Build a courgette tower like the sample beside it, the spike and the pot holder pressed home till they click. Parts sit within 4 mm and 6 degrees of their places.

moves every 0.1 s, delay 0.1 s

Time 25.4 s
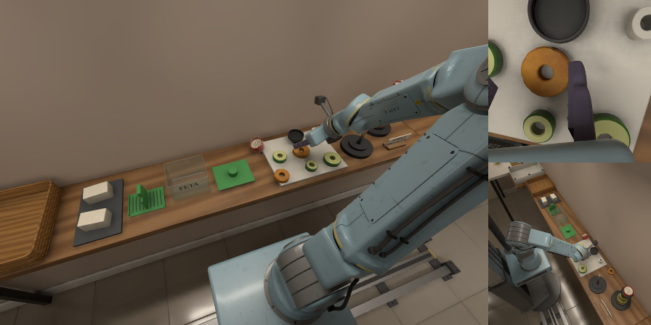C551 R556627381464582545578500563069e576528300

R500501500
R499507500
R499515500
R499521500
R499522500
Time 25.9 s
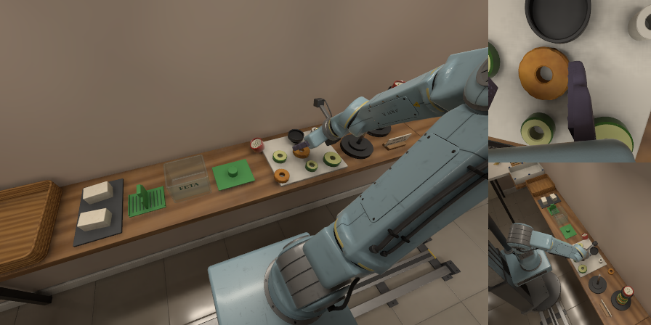C551 R556631381464582545578500563069e581532303

R498518499
R498512498
R499506499
hold
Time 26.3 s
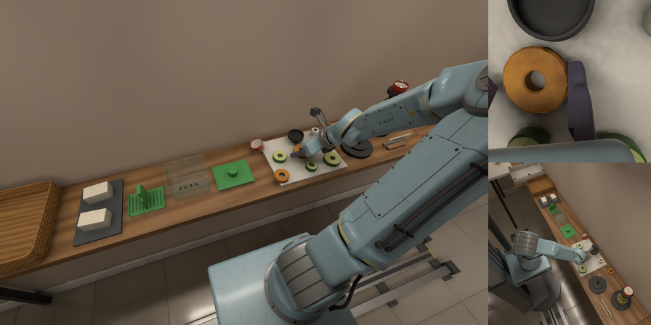C551 R555638381464582545578500563069e585535306

hold
R500500500500500500486
R500500500
hold
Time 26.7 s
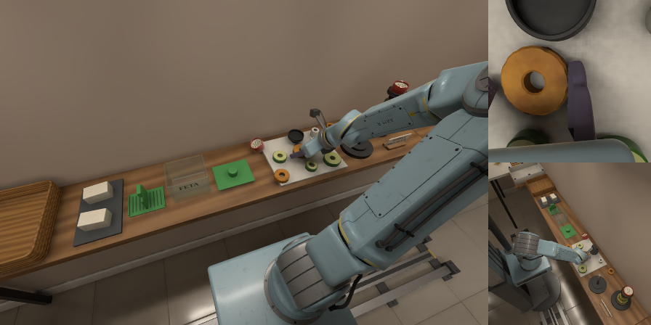C551 R555639381464582545578500563068e585535306

hold
hold
hold
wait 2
R501491500
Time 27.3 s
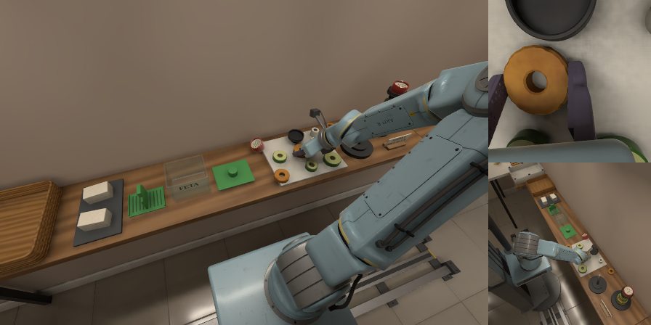C551 R555639381464582545578500563055e585535306

R504482499
R511475497500501500500
R519471496500502500500
R526468497500507500500e483485476
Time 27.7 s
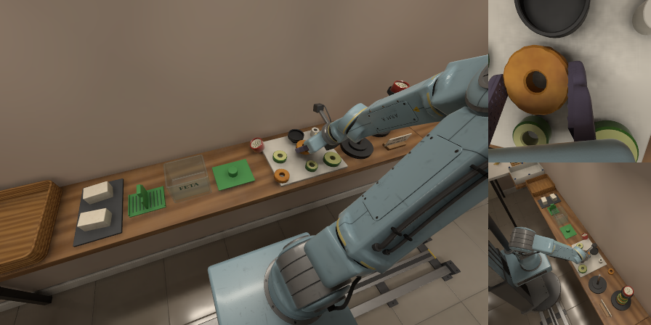C551 R557632380465582545578500562055e580531301

R533466499500512500500e481486478
R537467501500514501500e479487483
R537468504500514500500e480490489
R538469506500515500500
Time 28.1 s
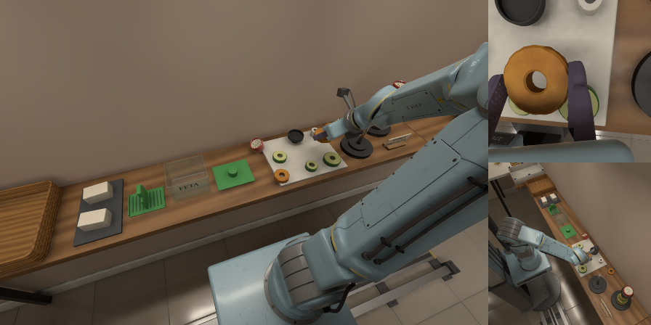C551 R571617380472582550587500549055e571524292

R539470508501515500500
R538473509501513500500
R534476509500510500500
R527481507500506500500
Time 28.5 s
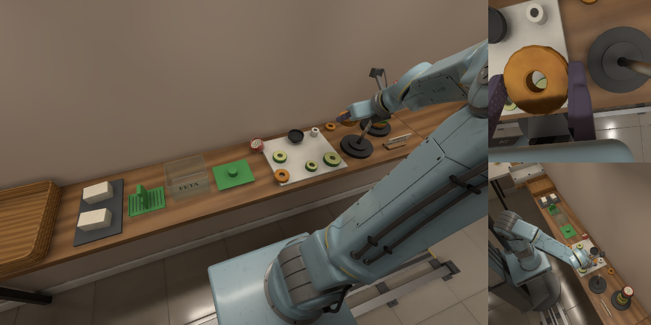C551 R590603383484582555596500528055e566522291

R517487505500503499500
R509494502
R502498501500500500500
R500500500
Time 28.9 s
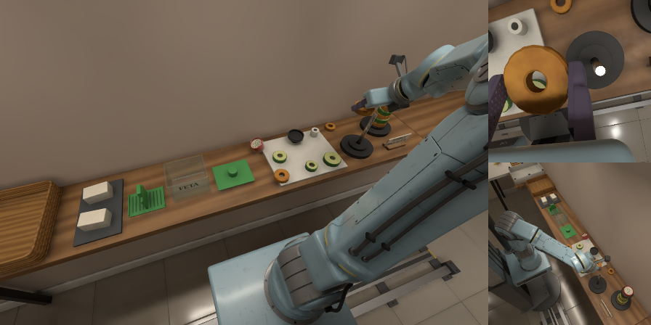C551 R596598385487582556597500524055e567523292

hold
hold
hold
R510500501
R520500503
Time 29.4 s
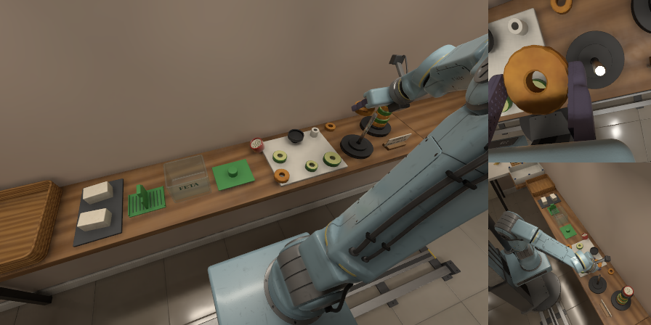C551 R597598385486582556597500524055e568523292

R527502504
R526503504e522510504
R520506503
R512510502
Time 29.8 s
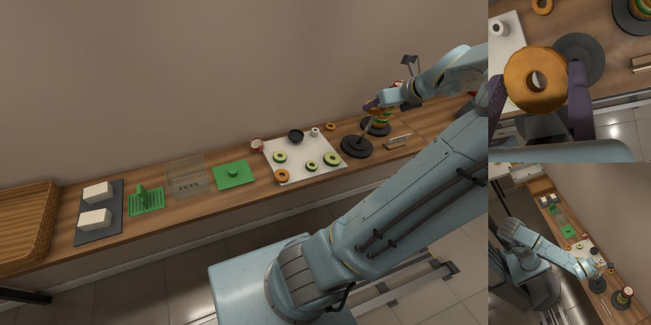C551 R606599386486582556597500524055e574526294

R504511501
R501512500
R500517500
R500523500
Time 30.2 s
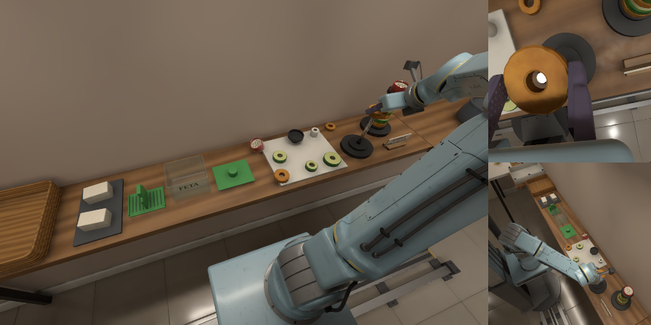C551 R609603387486582556597500524055e578528295

R500530500
R500535500
R500539500
R501538500e523516505
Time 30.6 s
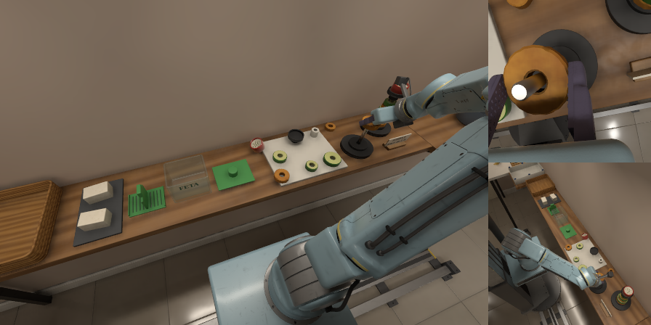C551 R609616387486582556597500524055e584532297

R500534500e522516504
R500530499
R500521500
R500513500
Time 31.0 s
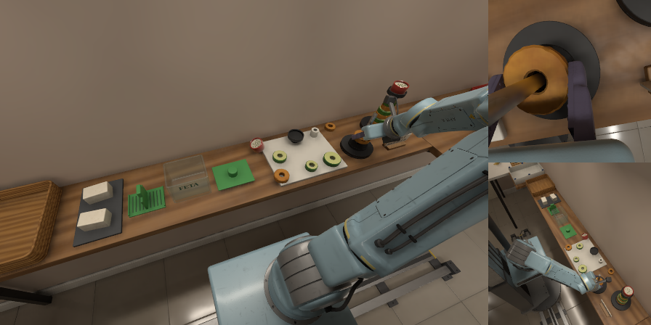C551 R609633387486582556597500524055e594540300

R500506500
hold
hold
hold
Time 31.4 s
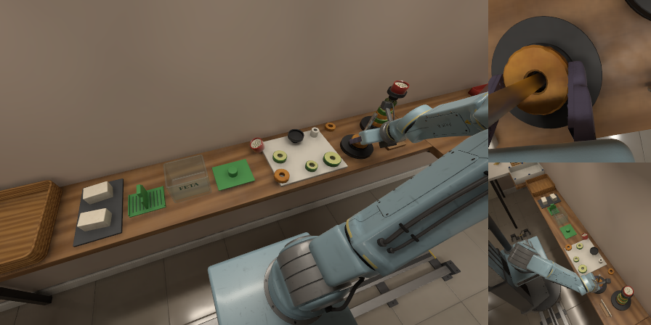C551 R609635387486582556597500524055e595540300

R500499500500500500514
hold
hold
hold
hold
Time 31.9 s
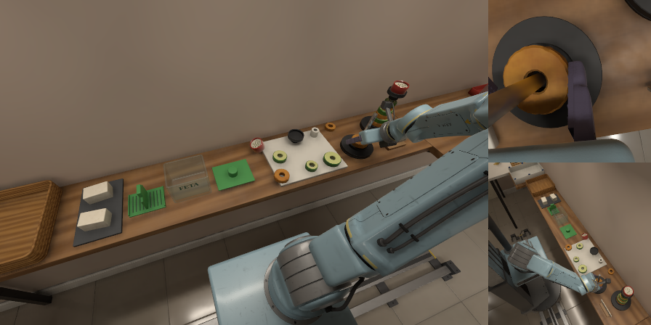C551 R609635387486582556597500524069e595540300

hold
R503493499
R504486498
R501484492
R495485484
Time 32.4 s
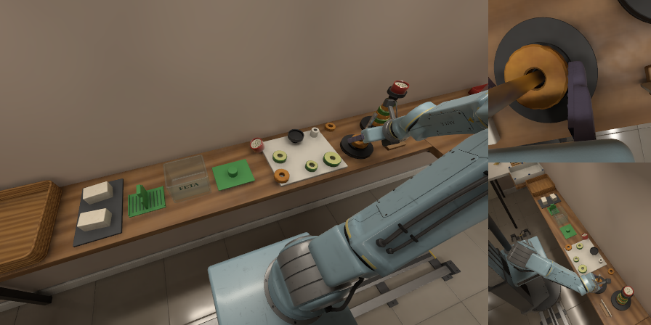C551 R611631386486582556597500524069e593538298

R487487476
R479490473
R470494476
R463498480e482487482
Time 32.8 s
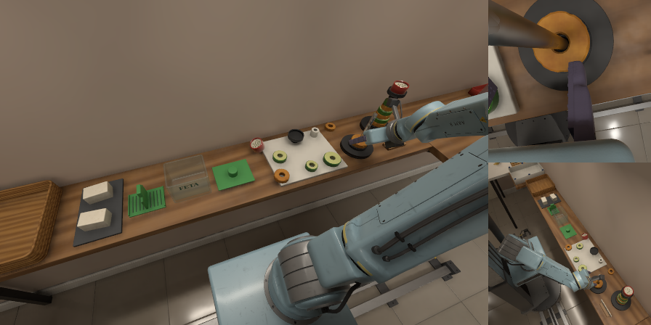C551 R603626376486582556597500524069e585531289

R460501485e485490487
R462503489
R469504493
R479503495
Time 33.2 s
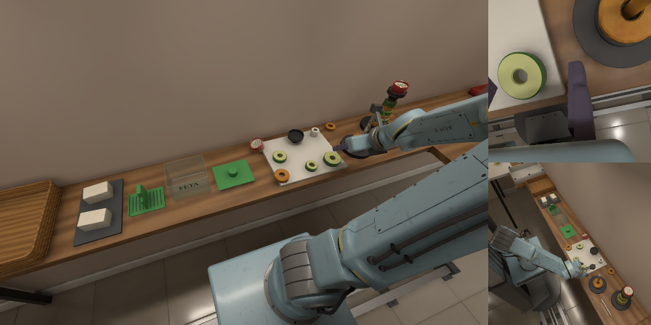C551 R588626370486582556597500524069e580527285

R489502497
hold
hold
hold
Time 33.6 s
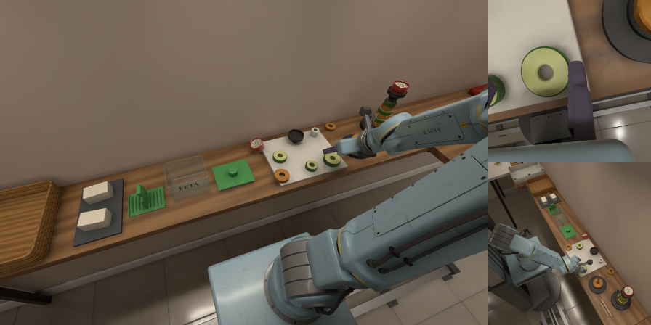C551 R582627369486582556597500524069e579527285

R500507501
R499515501
R499520501
R498522500
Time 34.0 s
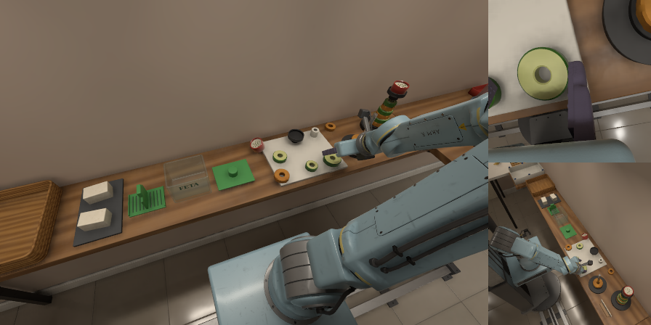C551 R582631369486582556597500524069e584530287

R498518500
R498513499
R499506499
hold
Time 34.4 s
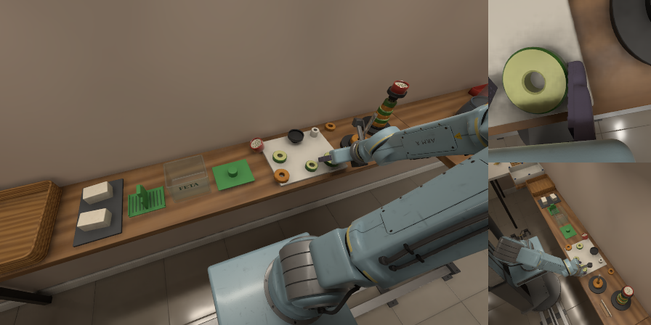C551 R581639369486582556597500524069e591534288

hold
R500500500500500500486
hold
hold
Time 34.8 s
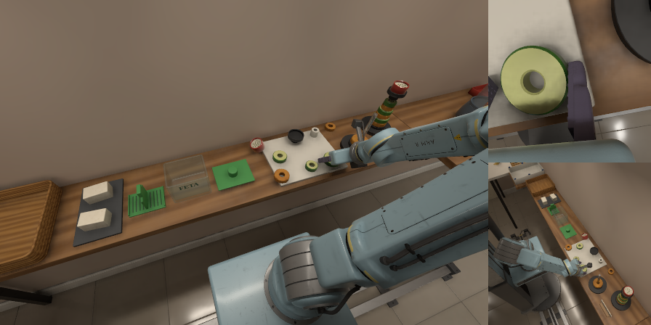C551 R581639369486582556597500524065e591534288

hold
hold
hold
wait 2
R500491500
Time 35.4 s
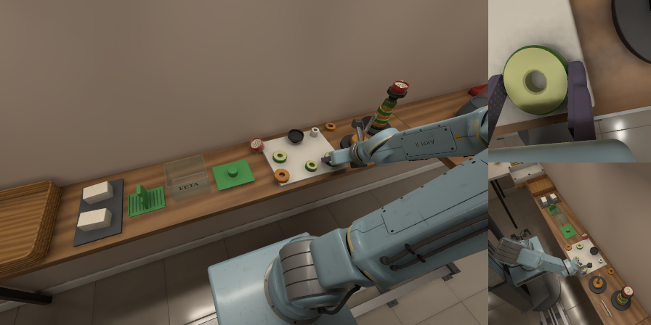C551 R581639369486582556597500524056e591534288

R501480501
R506470503
R512464507
R517461510e471485497
